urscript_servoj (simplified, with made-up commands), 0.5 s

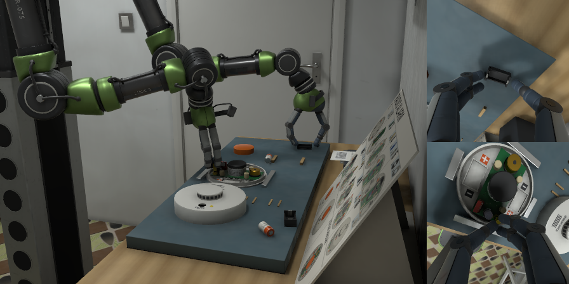R joints -27 -1 104 27 -99 87, 427 -23 67, 22 -14 -97, 52 -82 24, 0, tips 0 -8 145, 12 10 146, -12 3 145. L joints 8 15 81 -1 -60 -163, 613 271 51, -3 -18 -98, 93 35 -9, 47, tips 0 33 146, 12 -31 147, -12 -31 147. Torso joints 761. Base. Camera 798 -1022 431, -33 90 -28, 94 33 -3
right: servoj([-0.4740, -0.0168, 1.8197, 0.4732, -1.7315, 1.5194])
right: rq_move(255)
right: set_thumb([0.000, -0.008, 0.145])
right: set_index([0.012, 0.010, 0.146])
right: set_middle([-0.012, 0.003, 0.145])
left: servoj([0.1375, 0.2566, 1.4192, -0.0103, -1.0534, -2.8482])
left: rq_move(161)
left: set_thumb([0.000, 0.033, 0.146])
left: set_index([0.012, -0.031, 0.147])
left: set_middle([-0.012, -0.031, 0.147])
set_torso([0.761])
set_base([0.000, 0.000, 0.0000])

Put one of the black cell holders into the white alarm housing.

right: servoj([-0.5485, -0.0194, 1.8141, 0.3517, -1.6988, 1.5568])
right: set_thumb([0.000, -0.004, 0.144])
right: set_index([0.012, 0.004, 0.144])
left: servoj([0.1349, 0.2550, 1.4077, -0.0122, -1.0357, -2.8556])
left: rq_move(212)
left: set_thumb([0.000, 0.025, 0.145])
left: set_index([0.012, -0.024, 0.146])
left: set_middle([-0.012, -0.025, 0.147])
